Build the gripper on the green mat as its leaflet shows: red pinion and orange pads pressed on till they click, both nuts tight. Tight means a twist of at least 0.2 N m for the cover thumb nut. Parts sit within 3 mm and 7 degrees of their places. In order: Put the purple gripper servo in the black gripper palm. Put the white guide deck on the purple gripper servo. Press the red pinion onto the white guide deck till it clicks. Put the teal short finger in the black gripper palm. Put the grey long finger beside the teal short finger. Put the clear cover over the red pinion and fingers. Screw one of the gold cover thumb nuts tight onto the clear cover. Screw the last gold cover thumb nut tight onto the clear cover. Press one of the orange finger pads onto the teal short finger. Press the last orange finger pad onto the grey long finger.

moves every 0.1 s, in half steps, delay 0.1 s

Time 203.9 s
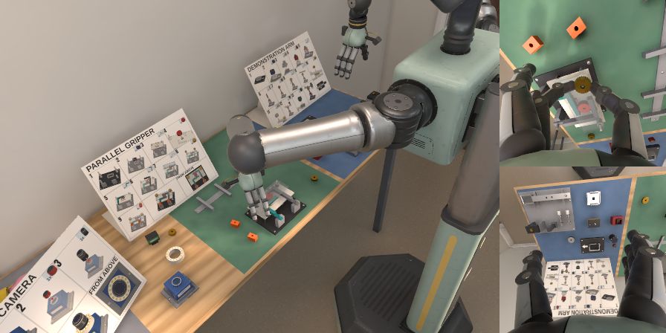C543 R584693583501600500431500428126t500425645i523574647m500574647r477574647e654601597 L484759486500600500461500592019t500519644i523423646m500482645r477423645e493652421

L503498501500534500500t500470484m500542473
L503498501500580500500
L502498499500572500500t500472484
L500498500500534500500
hold
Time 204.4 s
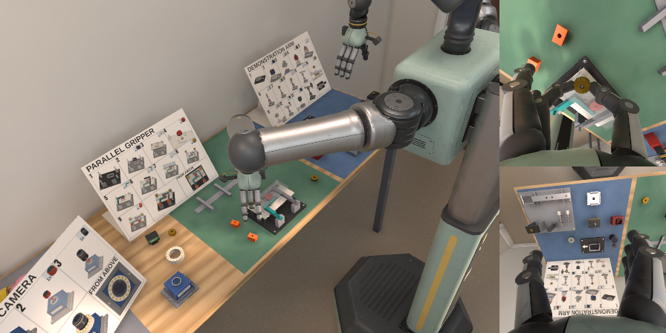C543 R584693583501600500431500428126t500425645i523574647m500574647r477574647e654601597 L484759486500600500502500600019t500518644i523422646m500482645r477423645e493651422

hold
L505498501500538500500
L505498501499566498500
L510498501499550498500
hold
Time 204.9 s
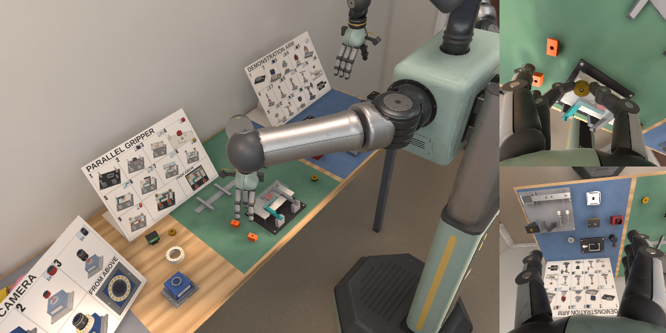C543 R583694583501600500431501428126t500425645i523574647m500574647r477574647e654601597 L482759486499600501529500596018t500518643i523423646m500482645r477423645e493651422

hold
L519498496498504497500
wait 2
Lt500479490m500534482
Lt500493497m500513495
Lt500501500m500500501
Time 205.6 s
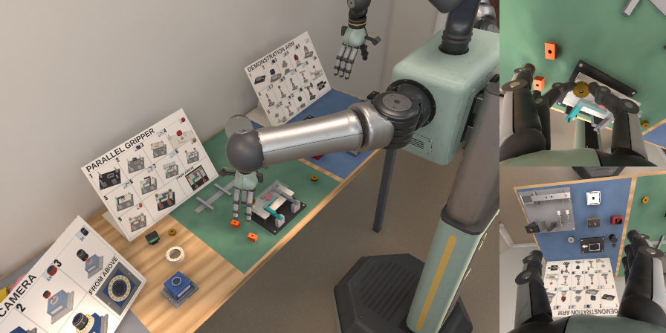C543 R583693583501600500431500428126t500425645i523574647m500574647r477574647e655601597 L482759486499600501532500595017t500517643i523423646m500482645r477423645e493651422

Lm500499500
Lt500501500
L516500495t500501500m500501499
L515498493
L516482495499500498500
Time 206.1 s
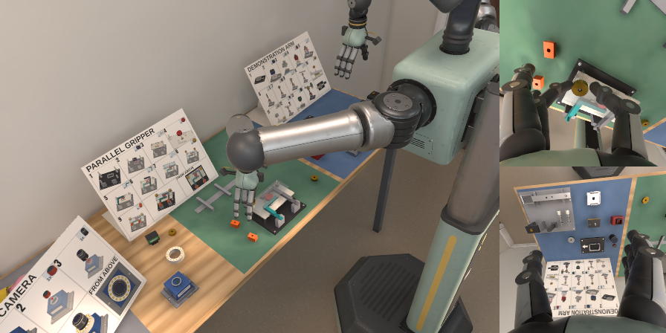C543 R584694583501600500431500428126t500425645i523574647m500574647r477574647e655601597 L483759486499600501533500594025t500521644i523423646m500478646r477423645e493651422

L522464501499490498500t500501499m500502499
L533468520500464500500t500502500m500500499e497486518
L549488531497438499500t500504500i500493496m500498500r500493497
L557496540498422501500t500505501i500486492m500496501r500486492
L562498542500418500500t500505501i500486492r500484490
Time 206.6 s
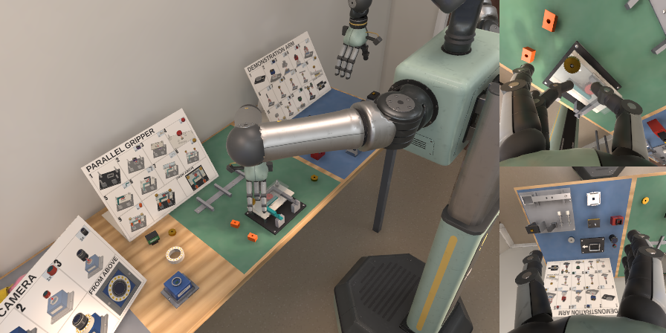C543 R584693583501600500431500428126t500425645i523574647m500574647r477574647e654601597 L493754492500600500492500600029t500523643i523417642m500477645r477417642e492650427

L563498539500416500500t500504501i500487491m500497501r500487491
L563496539501416502500t500503501i500488491r500490493e495506550
Re498498501 L566496540501416502500i500490492e495504557
L563498539500418500500i500494495r500495497
L563502539500416500500i500497497r500495496
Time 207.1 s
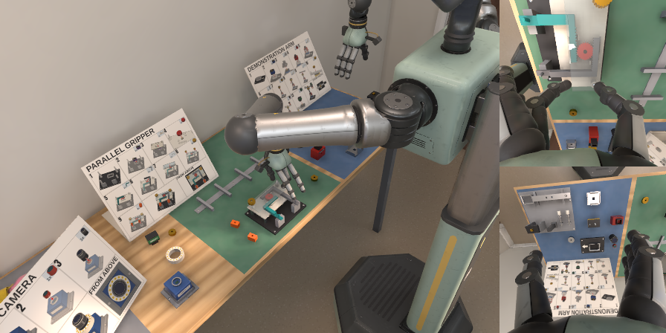C543 R584694583501600500431500428126t500425645i523574647m500574647r477574647e654600597 L511753503500600500423500564035t500527645i523399630m500474646r477401632e491652440

L562504542501416502500i500498499
L561512540500418500500e505512571
L562518537500418500500r500497497e510502578
L562520537501418502500r500497497e513510576
L560520538501418502500
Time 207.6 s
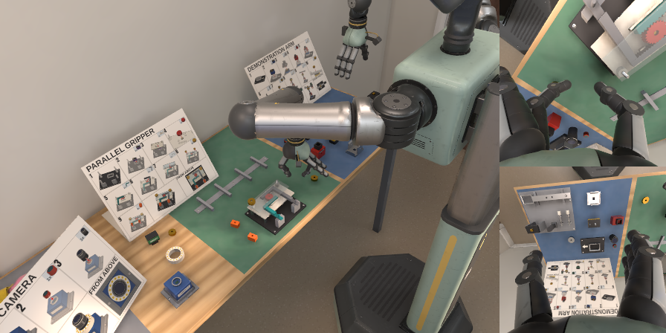C543 R584693583501600500431500428126t500425645i523574647m500574647r477574647e655601596 L526757514500600500400500498035t500527645i523397629m500474646r477400632e492654455

L560522538500420500500e517528564
L556520534502426499500r500497498e523512566
L547516528503438501500e521508555
L534512522501452502500r500497497e516516539
L522506513500470500500e509510523
